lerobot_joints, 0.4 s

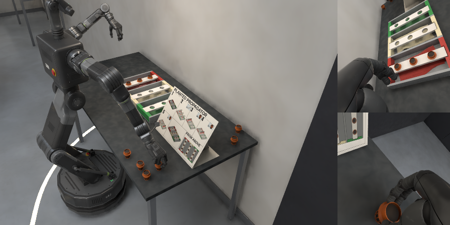R joints 21 102 -93 89 21 -26 141, 118 -734 46, 0 0 -100, 17 -98 0, 28, tips 14 24 125, 23 66 125, 6 70 125, -10 40 59, -21 40 53. L joints 66 41 -31 70 89 -103 -55, 522 295 333, -1 0 -100, -20 98 0, 72, tips 15 -3 124, 24 -90 126, 6 -90 125, -10 -40 66, -21 -39 60. Torso joints 391. Base. Camera -545 -1579 1157, 53 61 -59, 76 -65 1
{"right_j1.pos": 21.4, "right_j2.pos": 102.0, "right_j3.pos": -92.6, "right_j4.pos": 89.4, "right_j5.pos": 20.8, "right_j6.pos": -26.0, "right_j7.pos": 141.3, "right_grip.pos": 30, "right_thumb_x.pos": 14.5, "right_thumb_y.pos": 24.2, "right_thumb_z.pos": 124.6, "right_index_x.pos": 23.3, "right_index_y.pos": 65.5, "right_index_z.pos": 125.2, "right_middle_x.pos": 5.9, "right_middle_y.pos": 69.9, "right_middle_z.pos": 125.3, "right_ring_x.pos": -9.7, "right_ring_y.pos": 40.3, "right_ring_z.pos": 58.6, "right_little_x.pos": -21.2, "right_little_y.pos": 39.9, "right_little_z.pos": 52.8, "left_j1.pos": 66.5, "left_j2.pos": 40.9, "left_j3.pos": -31.3, "left_j4.pos": 69.8, "left_j5.pos": 89.3, "left_j6.pos": -102.6, "left_j7.pos": -55.3, "left_grip.pos": 75, "left_thumb_x.pos": 15.1, "left_thumb_y.pos": -3.2, "left_thumb_z.pos": 124.1, "left_index_x.pos": 24.0, "left_index_y.pos": -90.2, "left_index_z.pos": 125.7, "left_middle_x.pos": 6.1, "left_middle_y.pos": -89.8, "left_middle_z.pos": 124.9, "left_ring_x.pos": -9.8, "left_ring_y.pos": -39.9, "left_ring_z.pos": 65.9, "left_little_x.pos": -21.1, "left_little_y.pos": -39.4, "left_little_z.pos": 59.9, "t1.pos": 391.1, "forward.pos": 0.0, "left.pos": 0.0, "turn_left.pos": 0.0}

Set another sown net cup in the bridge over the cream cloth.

{"right_j1.pos": 21.0, "right_j2.pos": 103.6, "right_j3.pos": -91.7, "right_j4.pos": 90.7, "right_j5.pos": 22.1, "right_j6.pos": -25.8, "right_j7.pos": 139.9, "right_grip.pos": 14, "right_thumb_x.pos": 15.8, "right_thumb_y.pos": 32.9, "right_thumb_z.pos": 122.5, "right_index_x.pos": 22.7, "right_index_y.pos": 61.2, "right_index_z.pos": 124.2, "right_middle_x.pos": 5.7, "right_middle_y.pos": 65.4, "right_middle_z.pos": 124.2, "right_ring_x.pos": -9.8, "right_ring_y.pos": 41.8, "right_ring_z.pos": 56.3, "right_little_x.pos": -21.3, "right_little_y.pos": 41.3, "right_little_z.pos": 51.2, "left_j1.pos": 66.5, "left_j2.pos": 40.9, "left_j3.pos": -31.3, "left_j4.pos": 69.8, "left_j5.pos": 89.3, "left_j6.pos": -102.6, "left_j7.pos": -55.3, "left_grip.pos": 75, "left_thumb_x.pos": 15.1, "left_thumb_y.pos": -2.9, "left_thumb_z.pos": 124.1, "left_index_x.pos": 23.9, "left_index_y.pos": -90.8, "left_index_z.pos": 125.6, "left_middle_x.pos": 6.1, "left_middle_y.pos": -90.4, "left_middle_z.pos": 124.9, "left_ring_x.pos": -9.8, "left_ring_y.pos": -39.9, "left_ring_z.pos": 65.8, "left_little_x.pos": -20.8, "left_little_y.pos": -39.5, "left_little_z.pos": 60.0, "t1.pos": 391.1, "forward.pos": -0.1, "left.pos": 0.0, "turn_left.pos": 0.0}
